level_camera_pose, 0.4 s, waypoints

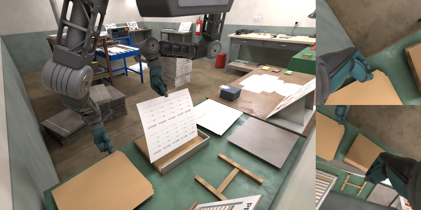R 19 335 638, 51 52 -69, -23 85 47, 0, tips 15 39 125, 17 52 126, 6 44 66, -10 42 59. L -260 609 575, 56 56 -61, 44 -82 -36, 6, tips 15 -31 124, 16 -62 126, 6 -44 74, -10 -40 66. Base. Camera 1465, -2 51 86, 100 4 0
R505584409551552431477585547000t500500500i500500500m500500500r500500500 L435652394556556439544418464006t500500500i500500500m500500500r500500500 B500500500

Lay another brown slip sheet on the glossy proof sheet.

R505585409551553432477585548000t501508498i501493498 L435652393556556439544418464005t500498500i500502500m500500499r500500499
